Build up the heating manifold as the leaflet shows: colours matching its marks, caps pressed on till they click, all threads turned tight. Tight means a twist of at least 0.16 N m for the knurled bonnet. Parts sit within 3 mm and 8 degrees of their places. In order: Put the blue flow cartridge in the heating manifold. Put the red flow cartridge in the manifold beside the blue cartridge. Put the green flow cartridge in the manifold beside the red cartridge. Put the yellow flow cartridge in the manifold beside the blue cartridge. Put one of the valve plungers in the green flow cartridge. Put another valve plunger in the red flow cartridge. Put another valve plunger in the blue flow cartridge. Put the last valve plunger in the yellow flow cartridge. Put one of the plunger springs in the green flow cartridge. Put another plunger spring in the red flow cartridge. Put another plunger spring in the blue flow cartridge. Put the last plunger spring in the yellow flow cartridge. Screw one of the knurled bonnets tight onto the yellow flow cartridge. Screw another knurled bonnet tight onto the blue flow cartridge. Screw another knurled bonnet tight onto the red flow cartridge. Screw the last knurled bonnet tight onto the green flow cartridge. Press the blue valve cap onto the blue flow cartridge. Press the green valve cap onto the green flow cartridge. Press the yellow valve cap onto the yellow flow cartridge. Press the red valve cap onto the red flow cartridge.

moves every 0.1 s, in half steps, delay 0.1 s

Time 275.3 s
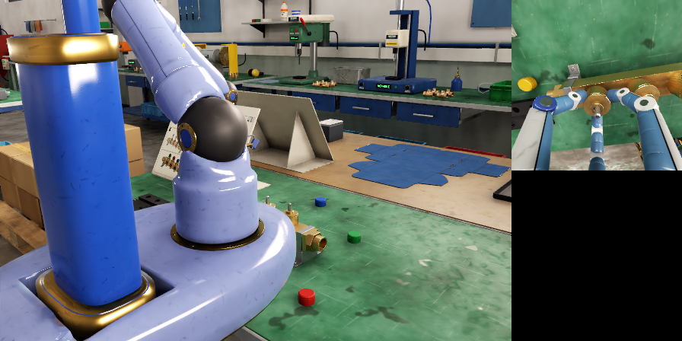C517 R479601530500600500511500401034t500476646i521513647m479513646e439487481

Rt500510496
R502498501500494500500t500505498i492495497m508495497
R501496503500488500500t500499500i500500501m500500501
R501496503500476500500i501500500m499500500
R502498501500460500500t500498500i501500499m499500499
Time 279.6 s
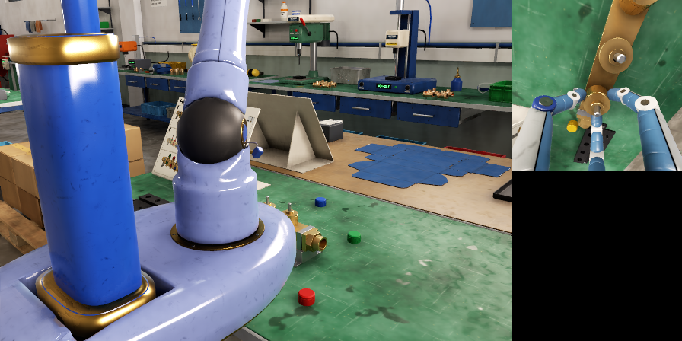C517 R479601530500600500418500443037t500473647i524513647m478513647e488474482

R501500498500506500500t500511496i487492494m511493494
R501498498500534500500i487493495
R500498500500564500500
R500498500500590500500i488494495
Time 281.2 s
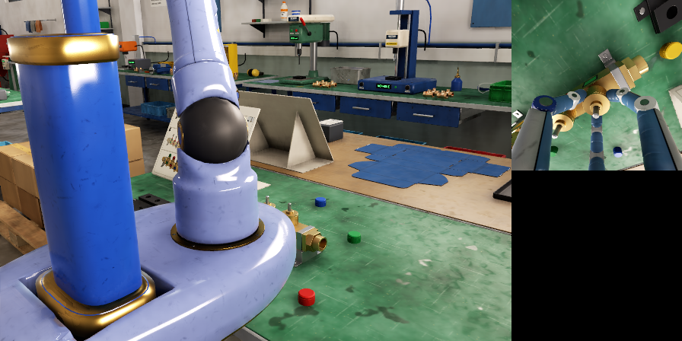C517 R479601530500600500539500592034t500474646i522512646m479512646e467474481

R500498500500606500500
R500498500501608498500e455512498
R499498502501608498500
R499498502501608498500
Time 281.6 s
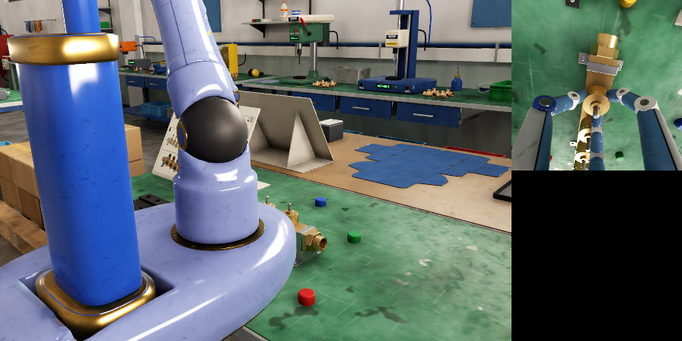C517 R479601530500600500594500535034t500474646i521512646m479512646e459476481

R499498502500608500500
R499498502500608500500
R501498503501606498500
R501498503501608498500e458522498
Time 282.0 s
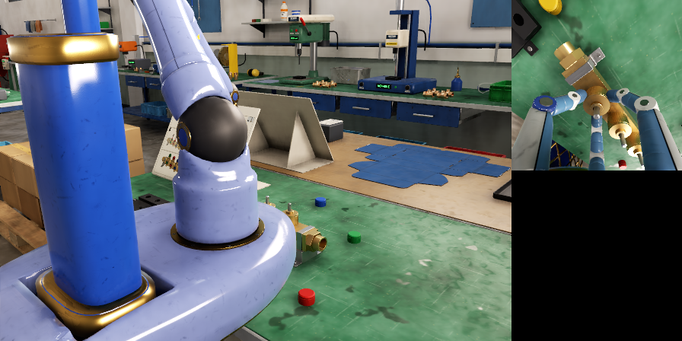C517 R479601530500600500590500456034t500475646i521513646m478512646e451480481

R501498503500608500500
R501498503500606500500
R501498503501600498500m516488492e462524498
R502498501501562498500
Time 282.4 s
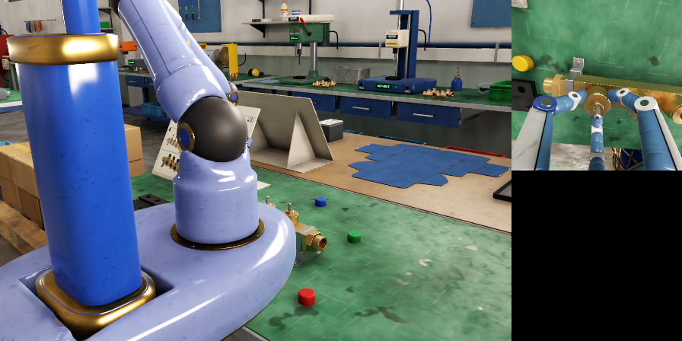C517 R479601530500600500531500405034t500476646i521513646m479513647e443485481

R502498501500522500500
R502498501500504500500
hold
hold
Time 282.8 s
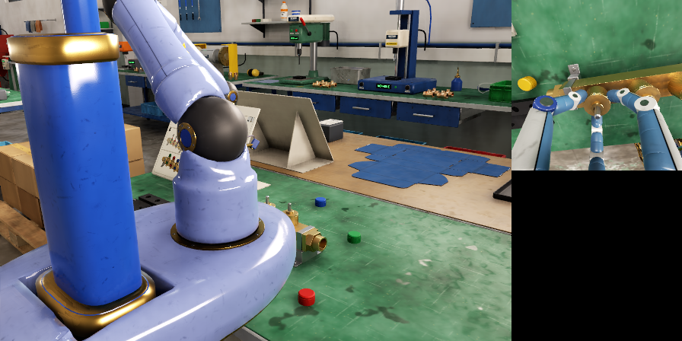C517 R479601530500600500512500401034t500475646i521513647m478513647e439487481

R502498501500494500500t500509497i488492495m513491494
R502498501500490500500t500503499i496497498m504497498
R502498501500478500500t500499500i501500500m500501500
R502498501500460500500t500499500i501500500m499501500
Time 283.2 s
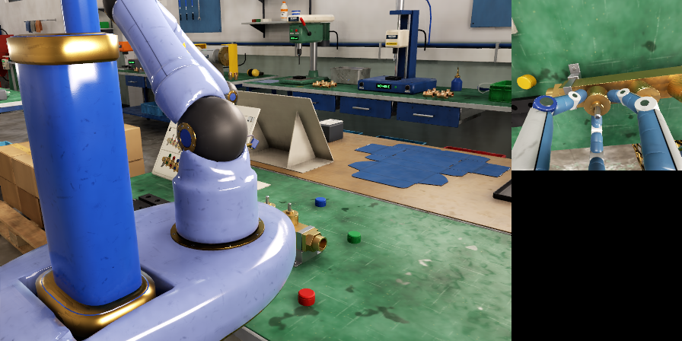C517 R479601530500600500517500401035t500475647i522514647m477513647e440486481

R502498501500434500500t500498500i502500500m499501500
R500498500500410500500t500497500i502500500m499501500e527482501
R501500498500398500500t500496500i504501500m497502500
R501500498499398502500m497502499
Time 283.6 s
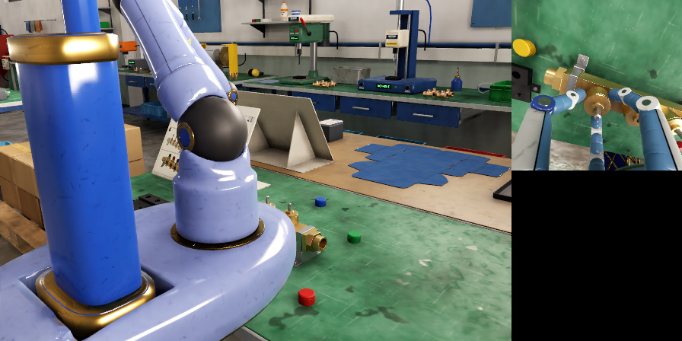C517 R479601530500600500566500425041t500472647i524515647m475514647e444483481

R501500498499398502500t500498500m498501500
R500498500500400500500
R500498500500398500500t500499500
R500500500500398500500e531488501
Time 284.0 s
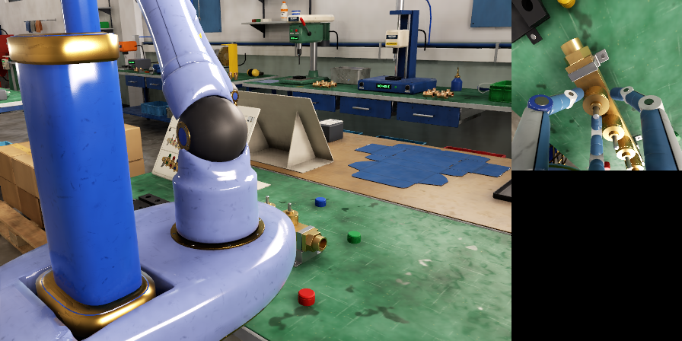C517 R479601530500600500600500491046t500469647i527516647m472516647e453479481

R500500500500398500500
R498500499500400500500
R500498500499398502500
R501500498499398502500
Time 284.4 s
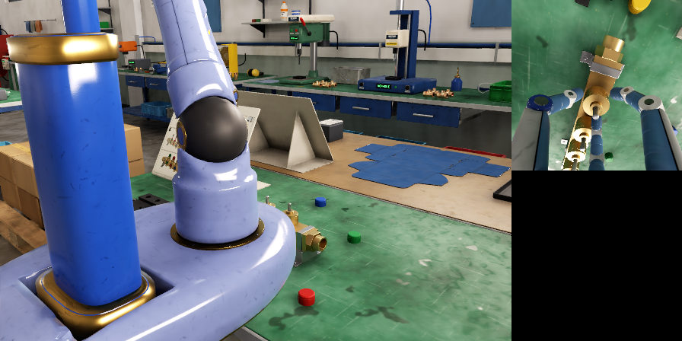C517 R479601530500600500577500563047t500469647i527516647m472516647e460476481

R500500500500400500500
R500500500500400500500e527496501
R500498500499398502500
R500498500499398502500
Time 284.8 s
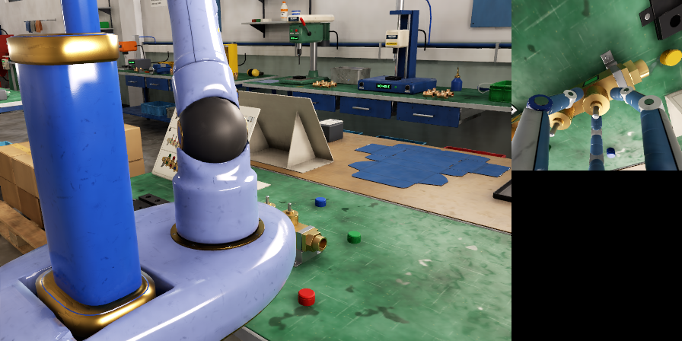C517 R479601530500600500511500599047t500469647i527516647m472516647e467474481

R500500500500400500500
R500500500500400500500
R499500497500398500500
R501500498499400502500
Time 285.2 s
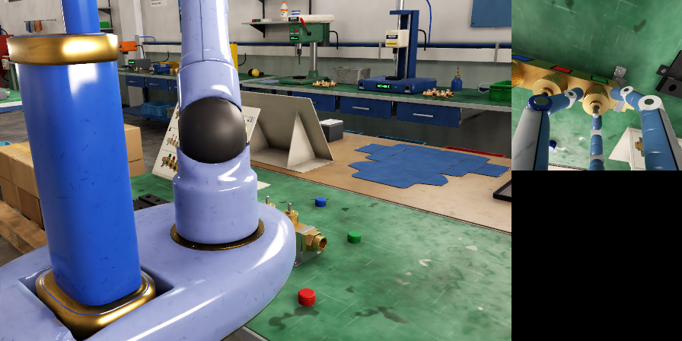C517 R479601530500600500439500579047t500469647i527516647m472516647e474473482

R500500500499400502500e527500501
R500500500500398500500
R498498499500398500500
R498498499501398503500
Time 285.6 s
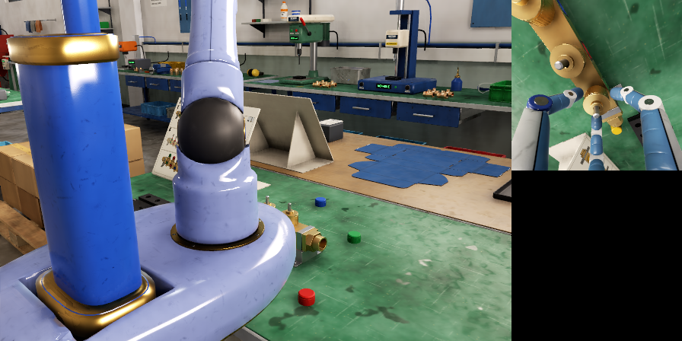C517 R479601530500600500401500514047t500469647i527516647m472516647e481473482

R500500500501400503500
R501500498500406500500
R500500500500440500500
R500500500
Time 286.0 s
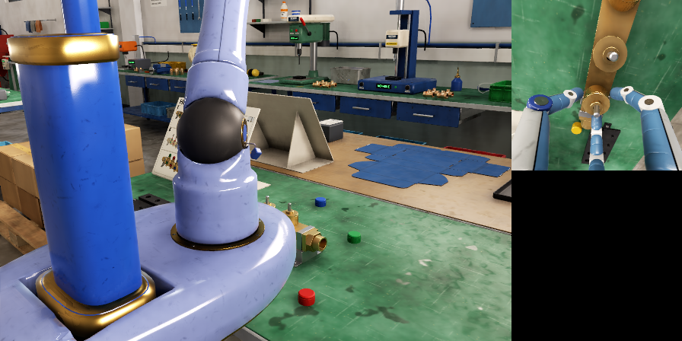C517 R479601530500600500415500447047t500469647i527516647m472516647e488474482

R500500500500498500500
hold
Rt500503500i497498500m504498500
Rt500505500i495497500m505497500
Rt500505500i495497500m506497500
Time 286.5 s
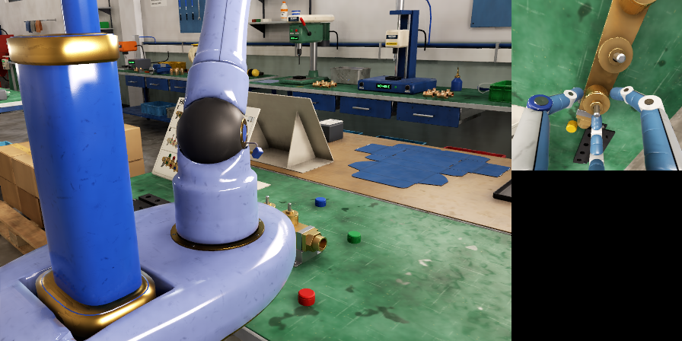C517 R479601530500600500418500443045t500470647i526516647m473515647e489474482

Rt500505500i495497499m506497499
Rt500500499i499499500m506497500
Rt500503499i496497499m503498499
Rt500508497i490494496m509495496
Rt500511497i486492494m512493494
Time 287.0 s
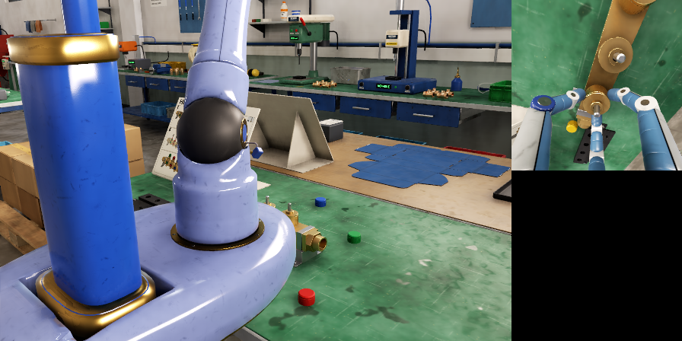C517 R479601530500600500417500444036t500473647i523513647m479512647e489474482

R501500498500506500500t500511496
R501500498500534500500
R501500498500564500500
R500498500500588500500e466496500
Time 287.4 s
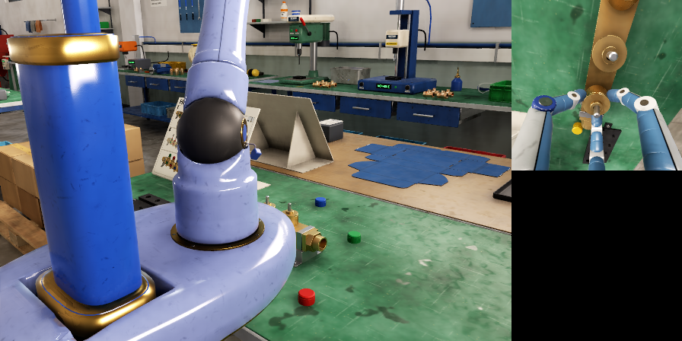C517 R479601530500600500409500459034t500474646i522513647m479512647e488474482

R500498500500600500500t500511496i486491493m513492493
R500500500498604499500t500512495i485490492m515491492
R501500498498606499500t500514495i483490492m516490492
R501498498501606498500
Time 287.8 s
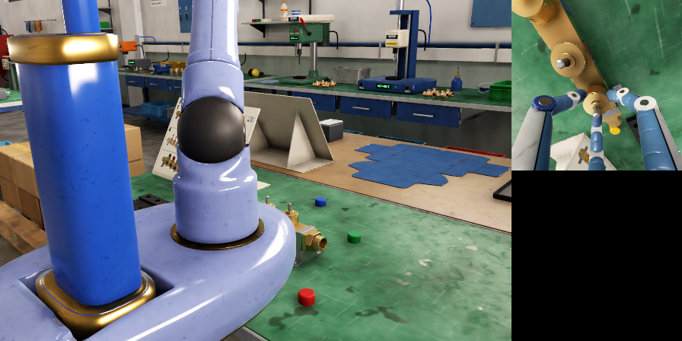C517 R479601530499600500405500532034t500474646i521513647m480512646e481473482

R501498498501604498500
R500498500500606500500i484489492
R500498500500606500500
R500498500500606500500
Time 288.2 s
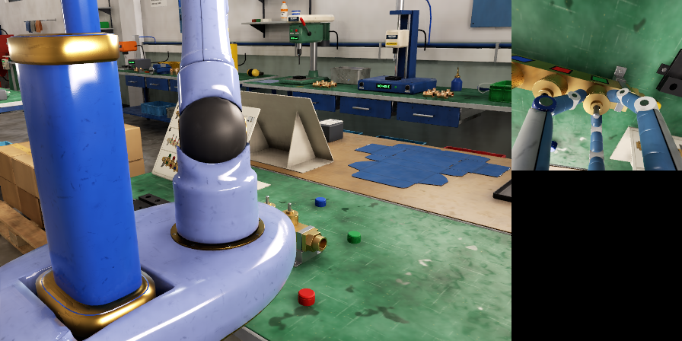C517 R479601530500600500457500590033t500474647i521513647m479512647e475473482

R498498499500606500500e460506499
R500498500500606500500
R500498500500606500500
R500498500500604500500
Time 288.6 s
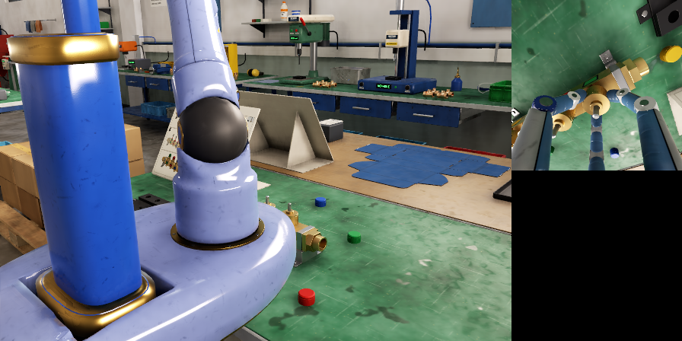C517 R479601530499600500534500594034t500474647i521513647m479512647e467474482

R500498500501604498500
R499498502501604498500
R499498502500606500500
R499498502500606500500e455516498
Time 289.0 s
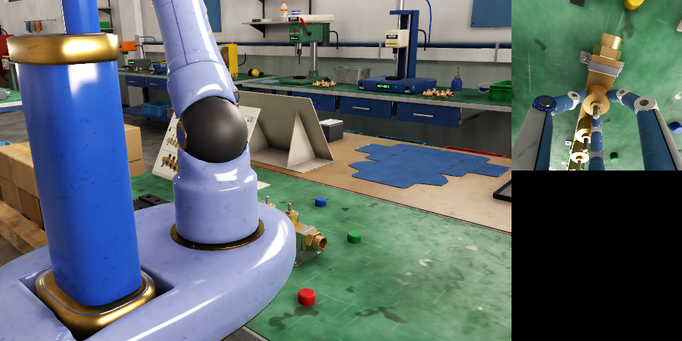C517 R479601530500600500591500541034t500474647i521513647m479512647e460476481

R499498502501604498500
R499498502501604498500
R501498503500606500500
R501498503500606500500
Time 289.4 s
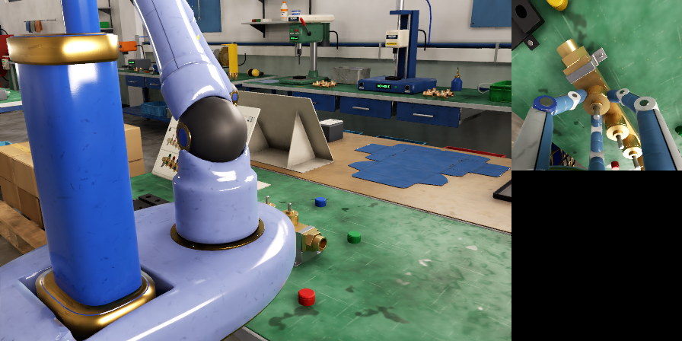C517 R479601530500600500593500464034t500474647i521513647m479512647e451480481

R501498503501602498500
R501498503501578498500
R501498503501554498500e476514498
R501498503500542500500i485488492m517490491
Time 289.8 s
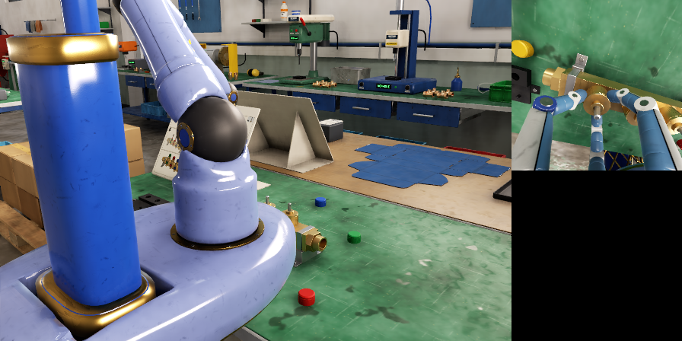C517 R479601530500600500552500414034t500475647i521513647m479513647e444484481

R503498504500538500500
R503498504500538500500m516487491
R504498502501540498500t500512495i482490491m515485491
R504498502501540498500
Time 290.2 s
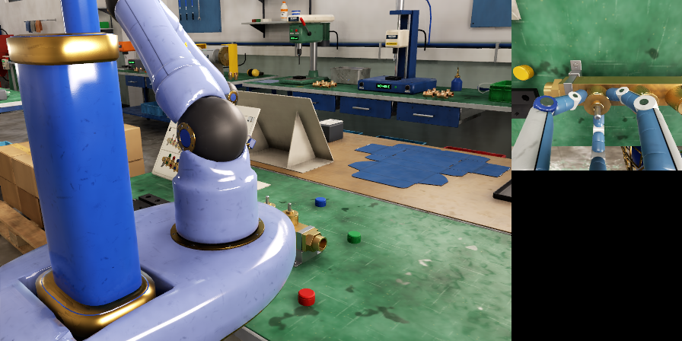C517 R479602530500600500524500403033t500476646i523511647m481515647e441486481

R503498504500538500500i481493492m514484491
R503498504500528500500e488510500
R504498502500518500500i480494492m513482491
R504498502500514500500
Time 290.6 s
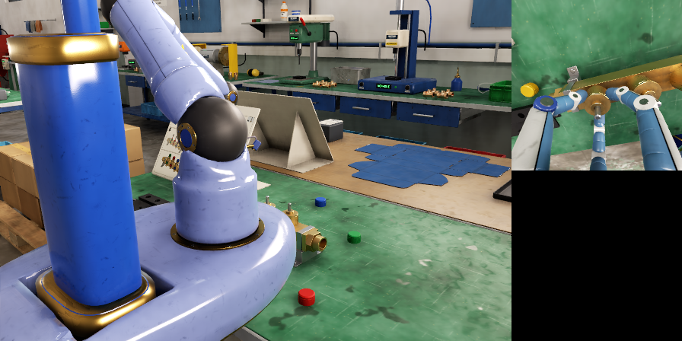C517 R479602530500600500500500400033t500476646i523510647m481516647e438488481

R500500500500496500500i479495491m512480491
hold
Ri479496492m512480491
hold
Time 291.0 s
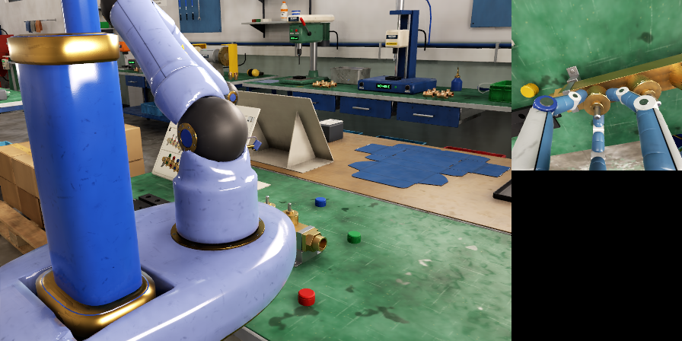C517 R479602530500600500501500400033t500476646i522511647m480515647e438488481

hold
R499498502t500507498i489497496m508491496
R499496502t500501500i499500500m501499500
Rt500499500i501500500m499500500
R500494500t500498500i501500500m498500500
R501486498t500498499i500501499m498499499
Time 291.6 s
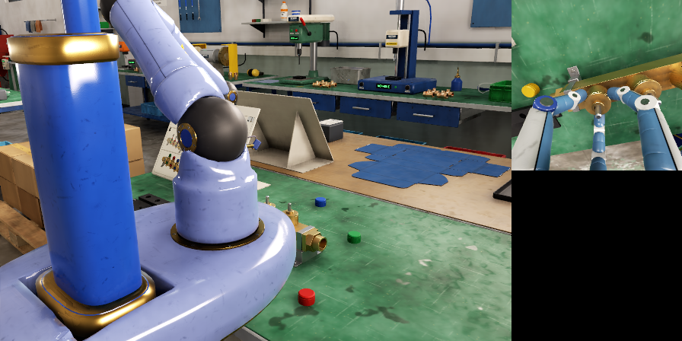C517 R479601530500600500501500400037t500474647i525512648m479517647e438488481

R501476498500492500500t500497499i501501499m498500499
R500460500500462500500t500495500i504503499m494502499
R504446502500428500500i503503500m495501500
R522438510500412500500m496500500
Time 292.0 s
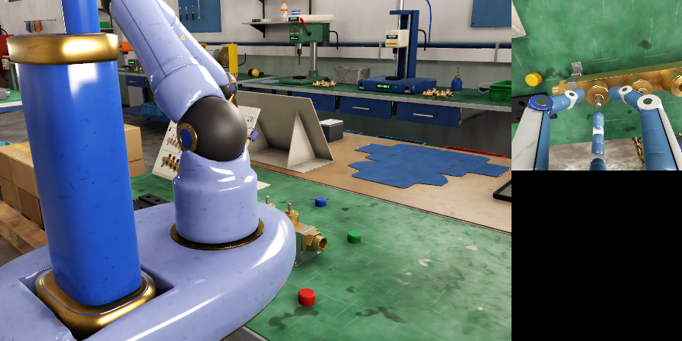C517 R479594530500600500520500402044t500470646i527514647m475517646e440484478

R543442521498410499500m498499500
R563468534498410499500e557490524
R579496543499410502500e563508548
R588514548499410502500
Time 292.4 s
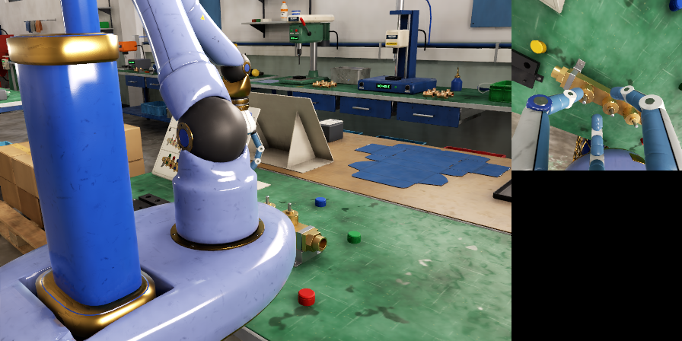C517 R489585535500600500578500437047t500469646i528515647m472516646e451477477

R589520546500410500500
R587522545502410501500
R589522546502408501500
R589522546502408501500
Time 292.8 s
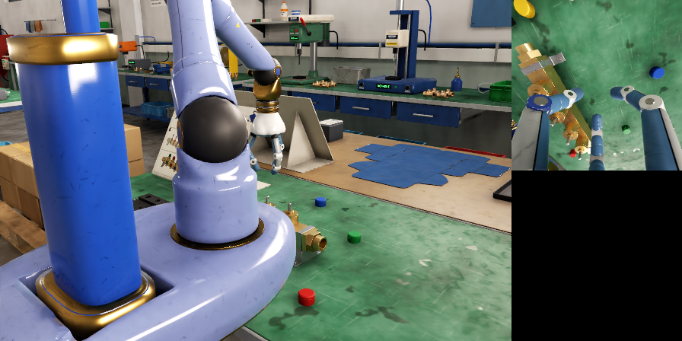C517 R509589546500600499600500500048t500469646i528516647m472516646e467482489

R586522547502412501500
R586522547504410502500e578544533
R586522547504410502500
R584528546503410499500
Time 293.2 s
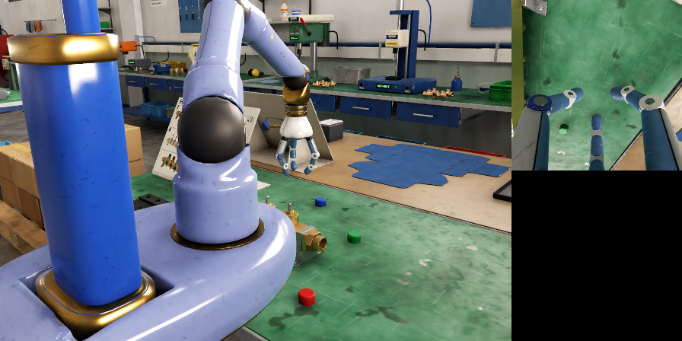C517 R528594556499600499578501563048t500469646i528516647m472516646e484490498

R580536541503408499500
R558548532502410501500
R537556520502410501500
R518550510502410501500
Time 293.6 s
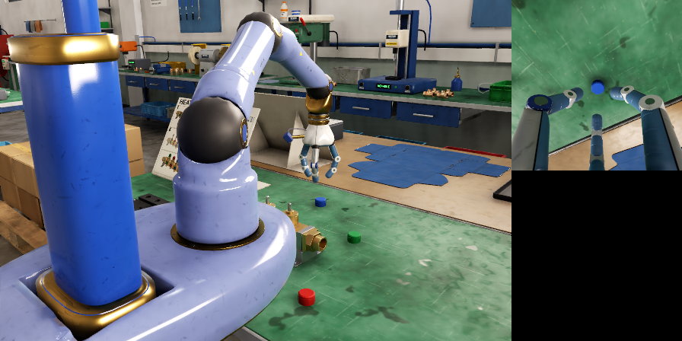C517 R543603564500600498520502598048t500469646i528516647m472516646e501504503

R505534503504416500500
R499520502503448499500
R497508501500482500500
R498504499
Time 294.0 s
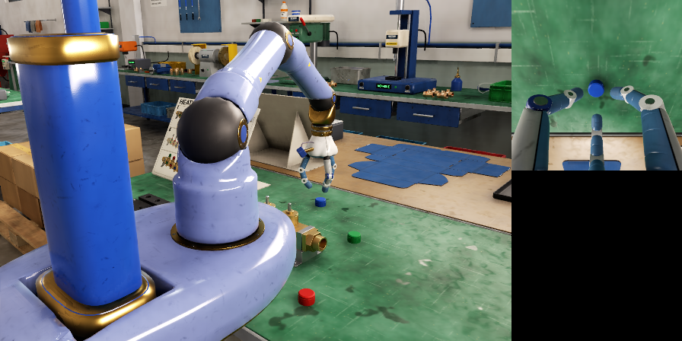C517 R544609565500600499472501596048t500469646i528516647m472516646e507509504

R500502500
R500500500
hold
hold
R501510498t500504500i495498500m504497500
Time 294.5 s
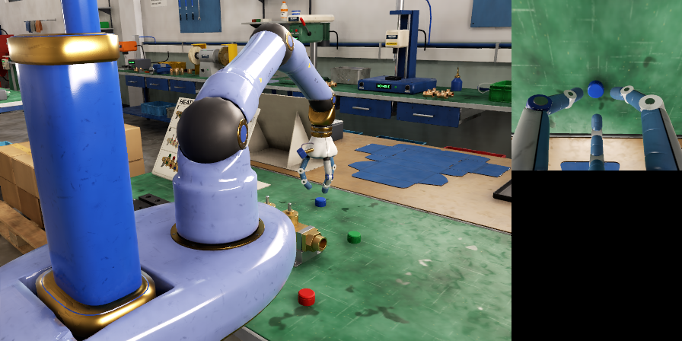C517 R544610565500600499472501596048t500469646i528516647m472516646e507509504

R501522498e496514507
R501534498t500504500i495498500
R501540498503500499500t500504500i495497500m504498500
R503536499t500504500i495497500m504498500
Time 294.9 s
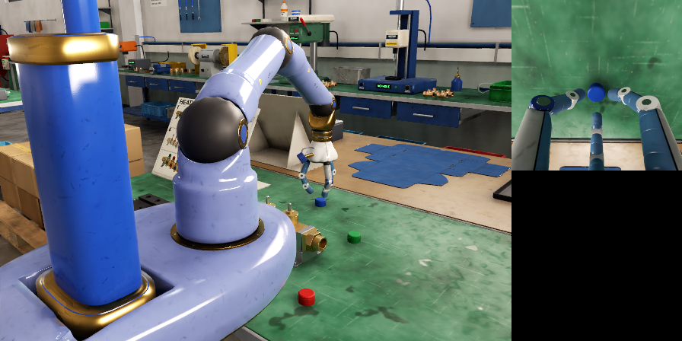C517 R544614564500600499472501596039t500473646i523514647m476514646e507512505

R501528498500500500500t500504500i495497500m504498500
R500516500t500504500i495497500m504498500
R500508500t500504500i500500499m504498500
Rt500505498i492495496m507496497
